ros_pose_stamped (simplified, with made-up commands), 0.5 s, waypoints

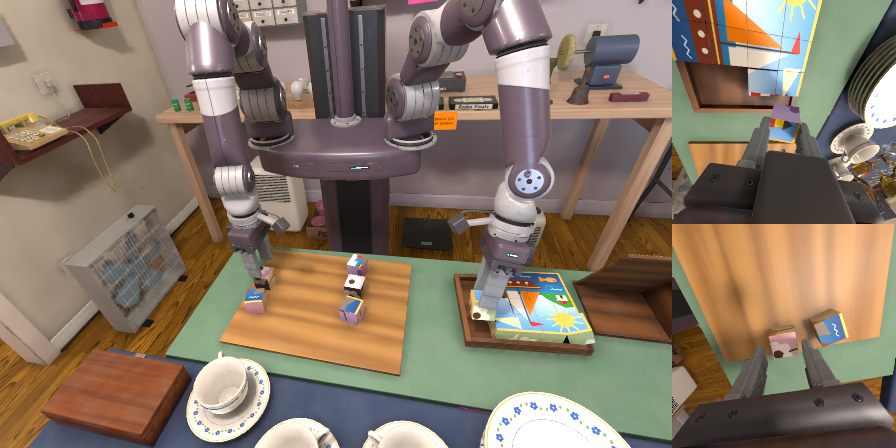R 377 -134 835, 0 0 -100, 100 -5 0, 49. L 437 342 864, 25 -16 -96, 97 3 25, 38. Base. Camera 894 202 1357, -78 -22 -59, -20 98 -9
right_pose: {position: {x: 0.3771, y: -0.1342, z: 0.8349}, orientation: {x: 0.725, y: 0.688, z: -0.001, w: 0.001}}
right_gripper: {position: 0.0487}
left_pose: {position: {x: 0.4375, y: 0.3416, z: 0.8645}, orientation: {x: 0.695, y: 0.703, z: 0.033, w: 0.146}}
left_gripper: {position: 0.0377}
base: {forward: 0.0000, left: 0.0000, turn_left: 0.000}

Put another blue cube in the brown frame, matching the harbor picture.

right_pose: {position: {x: 0.3772, y: -0.1345, z: 0.8349}, orientation: {x: 0.725, y: 0.689, z: -0.001, w: 0.001}}
left_pose: {position: {x: 0.4384, y: 0.3449, z: 0.8600}, orientation: {x: 0.684, y: 0.713, z: 0.037, w: 0.150}}
left_gripper: {position: 0.0281}
base: {forward: 0.0001, left: -0.0001, turn_left: 0.000}
